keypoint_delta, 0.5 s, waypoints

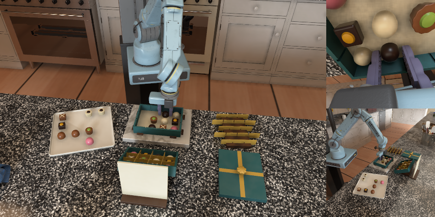R 27 721 817, 0 100 0, -99 0 13, 32. Base. Camera 761, 0 65 76, 100 0 0

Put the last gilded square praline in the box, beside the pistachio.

R470464496500500502500500500 B500500500
